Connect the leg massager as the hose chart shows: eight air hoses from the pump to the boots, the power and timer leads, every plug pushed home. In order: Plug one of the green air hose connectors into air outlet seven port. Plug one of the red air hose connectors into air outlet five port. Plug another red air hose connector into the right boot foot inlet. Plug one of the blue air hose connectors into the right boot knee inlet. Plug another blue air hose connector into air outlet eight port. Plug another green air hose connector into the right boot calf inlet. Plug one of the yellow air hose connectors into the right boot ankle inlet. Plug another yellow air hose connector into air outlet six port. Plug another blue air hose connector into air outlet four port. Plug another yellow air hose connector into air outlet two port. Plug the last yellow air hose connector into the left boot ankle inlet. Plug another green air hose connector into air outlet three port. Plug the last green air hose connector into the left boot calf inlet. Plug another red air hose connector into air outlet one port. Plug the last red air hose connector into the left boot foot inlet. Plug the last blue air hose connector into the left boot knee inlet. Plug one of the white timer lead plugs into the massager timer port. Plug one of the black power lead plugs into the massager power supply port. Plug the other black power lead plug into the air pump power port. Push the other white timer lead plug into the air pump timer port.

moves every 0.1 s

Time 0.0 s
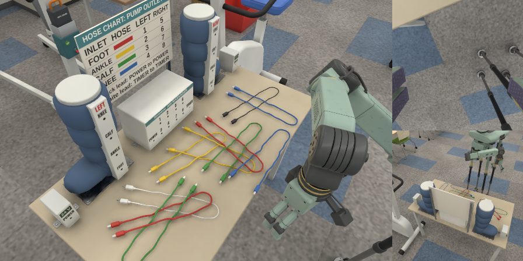C550 R561649316500600500583500555120e596617394

hold
B502498504
B508491513
B516483527
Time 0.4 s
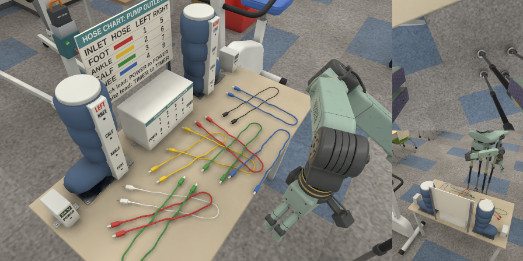C550 R561649315500600500582500557120e595617394

B524475539
B530470549
B534466556
B536464560
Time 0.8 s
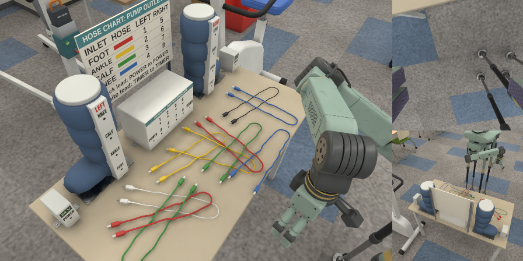C550 R563649314500600500572500569120e587617396

B536464559
B533467554
B528471548
B522477538
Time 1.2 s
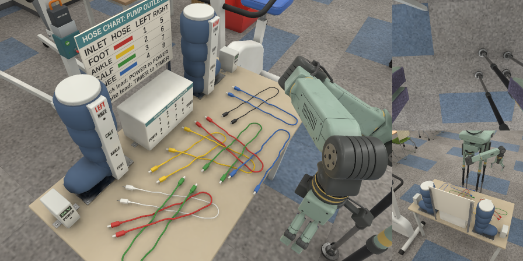C550 R566649312500600500561500579120e576617397

B515484525
B507493512
hold
hold
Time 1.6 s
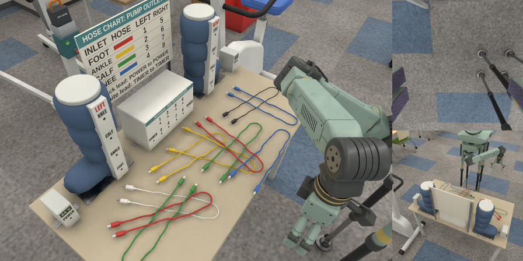C550 R567649312500600500558500581120e573617397

hold
hold
hold
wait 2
R501500499499501500500
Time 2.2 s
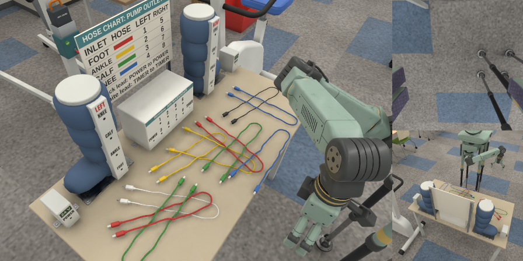C550 R567649312500600500558500581120e573617397

R503501498498502499500
R505501496496503497500e501500504
R507501494495505496500e503498506
R509501492493507495500e503498508
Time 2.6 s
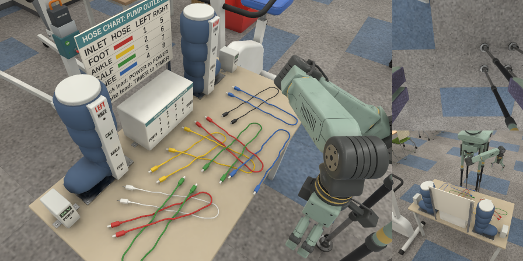C550 R569650310503600495562502578120e573617399

R512501490491509493500e503499510
R514500488490511491500e504499512
R516499487489513489500e505500514
R518496484488515487500e506499516
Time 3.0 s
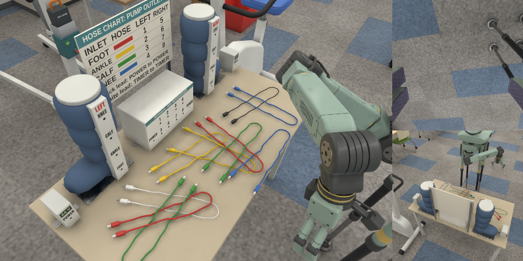C550 R575650305513597480574504567120e575616403

R519493483487518485500e507499518
R520489482486520482500e507500519
R520485481485522479500e509500521
R517481480485524477500e510500522
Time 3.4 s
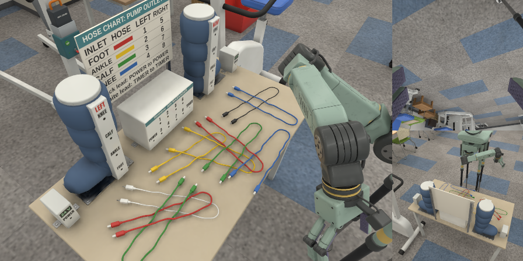C550 R583646297527586457590494544120e578615411

R514477480485526474500e512500523
R510472481485527472500e512501523
R505467482485529468500e514500524
R498464484485530466500e515500524
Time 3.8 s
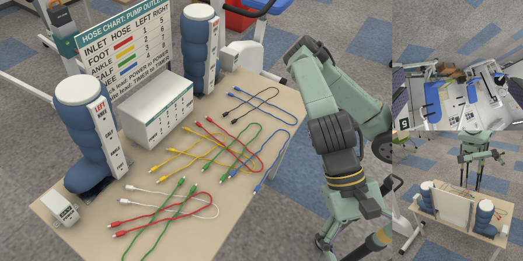C550 R587634289533561428592462510120e584614420

R489463488485531464500e517500524
R480461492484532460500e518501525
R471462498484533458500
R461465504483534456500
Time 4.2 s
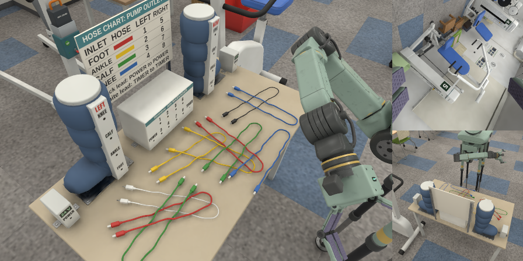C550 R580618285519527406556418488120e592613430

R453470513482534456500
R445477522481534455500
R439485532480535455500
R437495542479536455500
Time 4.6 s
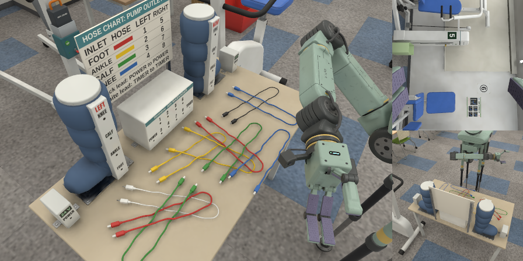C550 R558608294478501402490401501120e601613439

R438505553478536457500
R442515563477537459500e528497517
R445522574474539458500e530495515
R453526582469539458500e530496514
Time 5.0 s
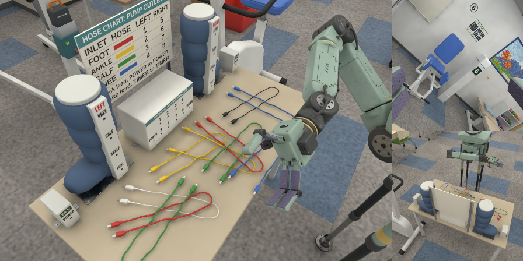C550 R533613320431500428448431550120e613613446

R462531589465541458500e530496514
R476534589465540463500e528497511
R488539588465541466500e527497510
R500544589466543469500e526498508
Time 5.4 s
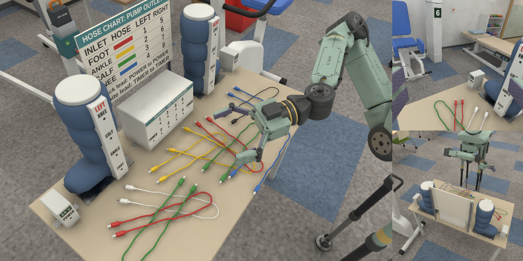C550 R522628358406521473472498596120e625613452

R508548586473542472500e523499507
R511553582483537472500e516504507
R510555569493527471500e505508506
R511554555498518471500e498511505
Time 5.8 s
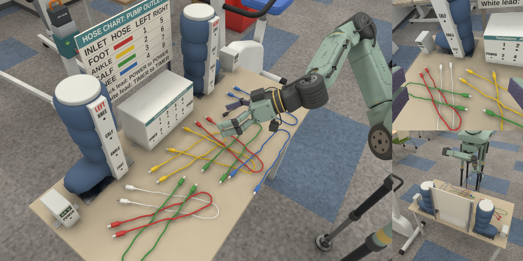C550 R526649391417555510528525593120e632616456

R515551544500512470500e496512505
R520544534499508472500e495511503
R522539526498505474500e496510503
R523535521497503476500e496510503
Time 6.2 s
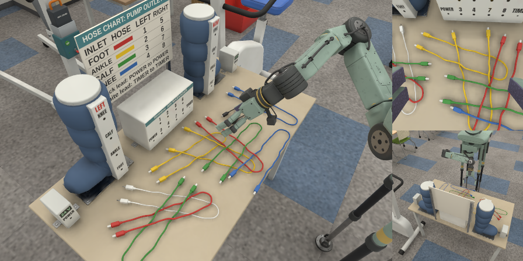C550 R534669407447583518547511587120e632621458

R522529516497502478500
R520523511496501481500
R518518507496500484500
R515514505497500487500
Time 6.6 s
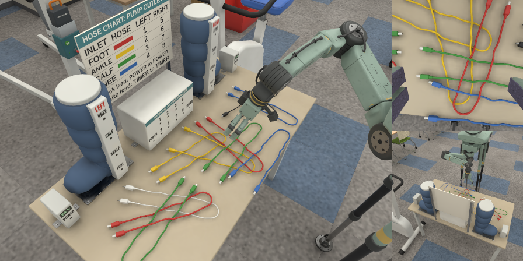C550 R543679412472595513550503586120e631625460

R511510503498500491500
R508507502498500494500
R504503501499500496500
hold
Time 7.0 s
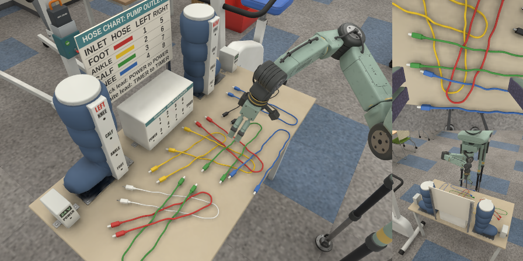C550 R546683413482598511551500586120e630627460

R500500500
hold
hold
R499500500500500500460
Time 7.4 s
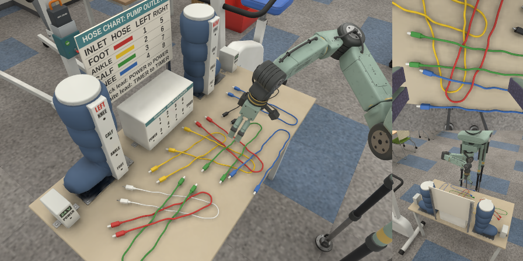C550 R547683413483598511551500586120e630626460

R497501502500500500460
R489503508500500500460
R479505515499500500460
R466508524499500500460e485508498
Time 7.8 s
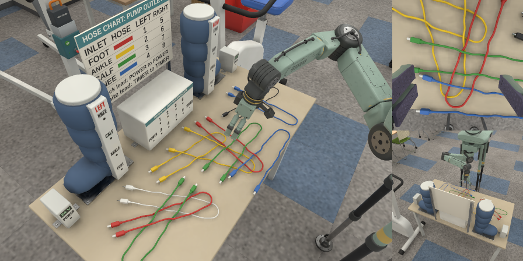C550 R542684416483598510550500586098e628628460

R456511531500500501460e480509496
R450513536501500501460e472512493
R448513537500500501460e470515492
R447513538500499501460e467515489
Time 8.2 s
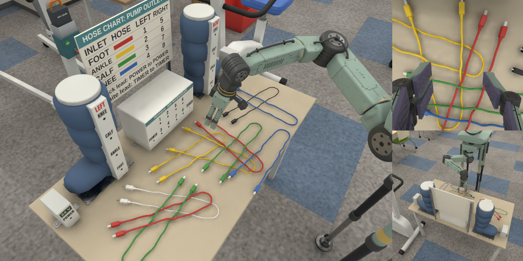C550 R522689431483598509550500586061e617633457

R450514536501499501465e467515487
R459520530501500501500e472516488
R469527522
R481532513
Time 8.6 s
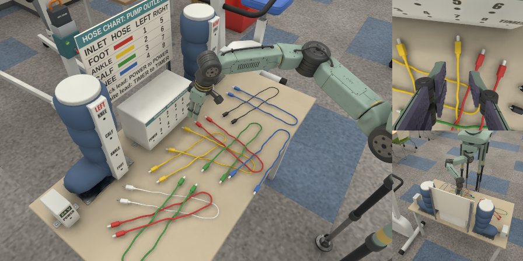C550 R505697443483598509550501587026e604640452

R491533506
R498524501
R500514500
R500506500
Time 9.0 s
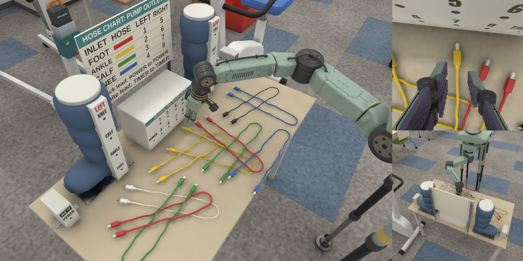C550 R502707445482598510550500587026e602647452

hold
R500500500
hold
R499500500
R496501502501500501500
